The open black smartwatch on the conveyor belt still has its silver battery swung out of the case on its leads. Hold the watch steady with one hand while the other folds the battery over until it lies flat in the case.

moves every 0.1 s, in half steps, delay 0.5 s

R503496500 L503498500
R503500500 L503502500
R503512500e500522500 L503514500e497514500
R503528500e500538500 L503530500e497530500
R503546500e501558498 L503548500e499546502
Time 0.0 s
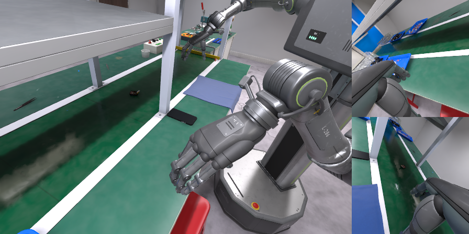C536 R542591529500600500405500468115t518487647i525624648m505625649r485625645l467623622e624510596 L529583313500600500595500532114t518513647i525376648m505376649r485375645l467377622e623578324

R503560500e507582498 L501560498e502556504
R504562498e507586498 L501562498e502556504
R504558498e504576498 L501558498e500556503
R503554500e501566498 L503556500e499556502
R503550500e498560499 L504554498e499554502
R503548500e498558499 L504552498e499552502
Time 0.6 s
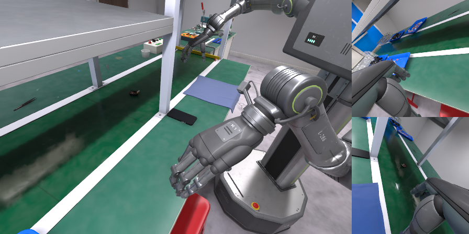C536 R542597529500600500405500468115t518487647i525624648m505625649r485625645l467623622e624518596 L529589313500600500595500532114t518513647i525376648m505375649r485375645l467377622e623584324

R503546500e498554499 L501546498e497548500
R503548500e498558499 L501548498e497550500
R503548500e498558499 L501548498e497552500
R501546498e497550500 L503548500e497550500
R501534498e489528501 L503536500e493546497
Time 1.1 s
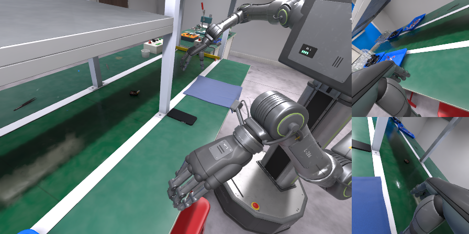C536 R542609529500600500405500468115t518487647i525624648m505625649r485625645l467623622e625531596 L529601313500600500595500532114t518513647i525376648m505376649r485375645l467377622e624596324

R503520500 L503520500
R503506500
hold
hold
hold
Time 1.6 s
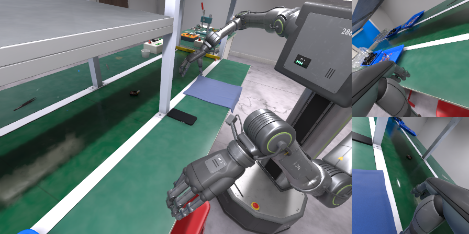C536 R542620529500600500405500468115t518487647i525624648m505625649r485625645l467623622e624541596 L529612313500600500595500532114t518513647i525376648m505376649r485375645l467377622e624607324

hold
hold
Rr500499500
Ri501500500m501500500r500479501l500494503
Ri502500500m502500500r501444487l503463507
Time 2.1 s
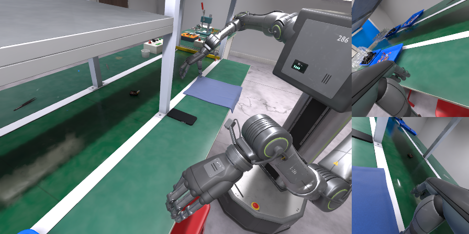C536 R542621529500600500405500468115t518487647i525624648m505625649r485625645l467623622e624540596 L529613313500600500595500532114t518513647i525376648m505376649r485375645l467377622e623608324

Ri503500500m502500500r503427452l508430486
Rm502500500r503450440l508433452 L501500498
Rr501481452l504466446
Rr501498479l500494465
Rr500500494l501501490
Rr501500497l501500498
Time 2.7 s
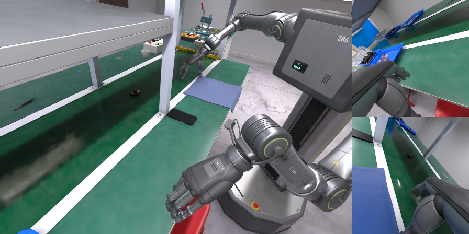C536 R542622529500600500405500468115t518487647i527624649m506625649r486582639l468598630e624540596 L529613313500600500595500532114t518513647i525376648m505376649r485375645l467377622e623608324

Rl501500498 Lt517490503i501493497m500497500
Lt554458497i502479490m500484497r499492498l499498499
Rl500500498 Lt570423477i505463477m500468491r498479492l496495497
Lt548399453i506462473m500457481r495462479l491487490
Lt501405445i505471474m500461477r495466477l488479481
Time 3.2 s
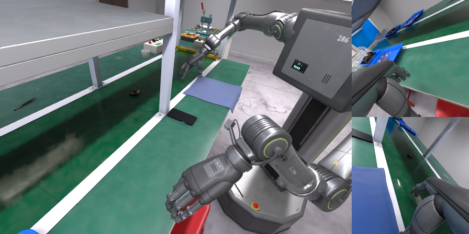C536 R542622529500600500405500468115t518487647i528624648m508625649r488547580l475546574e624540596 L529614313500600500595500532114t518513647i525376648m505376649r485375645l467377622e623608324

Lt477440464i502487486m501479485r497482487l491484485
Lt479475487m501492493r499493493
Lt491496501i501501501m500507506r500499499
Lt493507511i502513511m500556526r501524516l499505504
Lt486515517i503520516m500615503r505589518l505547519
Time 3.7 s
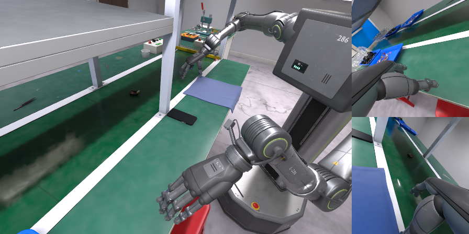C536 R542622529500600500405500468115t518487647i528624648m508625649r489547579l475546571e624540596 L529614313500600500595500532066t596421614i530338626m505335636r482344631l461369618e623608324

Lt476521517i503523516m501616453r508619473l516589496
Lt474519511i502518510m502569431r507589433l519586455
Lt482508502i501509504m501518453l505547443
Lt492504501i500503501l507509464
Lt499503501i500501500m500500492r500500492
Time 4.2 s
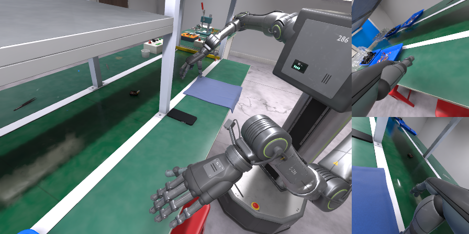C536 R542622529500600500405500468115t518487647i528624648m508625649r489547579l475546571e624540596 L529614313500600500595500532017t568384598i533343629m505357646r480348632l454363612e623608324

R501496498t500501501i500496501m500499500 Lt500502501i500499499m500499494r500499495l502499494
R492492491502496501500t500505501i500493501m500495500 L494496508502504501500t500501499l501498495
R477486481500490503500t500508501i500490500m500492500 L485492519502508501500t500501500i501495497
R452478464502482504500t500510501i500490500m500490500 L467486540500518503500i501496498
R428474449502472504500t500510501i500490500m500489500 L453482562500526503500t499501500i501495497
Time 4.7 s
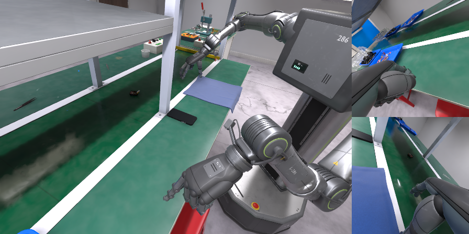C536 R542622529500600500405500468115t518487647i528624648m508625649r489547579l475546571e624540596 L529614313500600500595500532000t539404612i534371647m507453582r488456574l473457570e623608324

R409474437502466504500t500507500i500490500m500489500 L444480578501532506500
R400476432500460503500i500490500m500489500 L441480589502534507500
R393482429500458503500t500501498i500490500m500489500 L443486596501536508500
R388488425499454504500t500505500i500490500m500489500 L444490607500538510500
R384496421499454504500t500508500i500495500m500495500 L448494615500540513500
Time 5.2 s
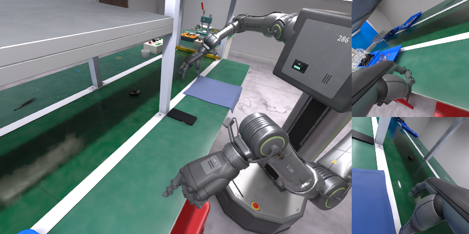C536 R537620526499600501407499463100t518496648i528611649m508615649r489547579l475546571e620550594 L525612317499600500597500526000t540407613i534374648m507452576r488455570l474455565e619607327

R380500419500452503500t500510500i500496500m500495500 L452498620500542516500
R380502419502452501500t500511500m500496500 L456500618499540517500
R380504416502452501500t499500500m500499500 L461502612499538517500
R382502417502452501500t500510499i500494499m500494499r499501498l500501498 L467502594499532514500
R383500419502454504500t500501500i500500499m500499500r499501500l500501500 L478500572501524511500
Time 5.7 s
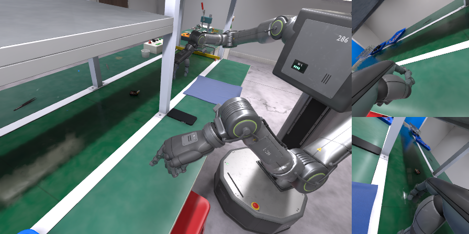C536 R514616512497600500422498437074t518504648i528595649m507597649r489547579l475546571e600578577 L513610337495600501600505500000t539407612i534374648m507452576r488455570l474455565e611604339

R389496424502456504500t500504500i500501500 L486500546501516508500
R397494430502460504500t500501500r500500501
R405492436502464504500 L499498507
R414492444503468505500
R426494448503472505500
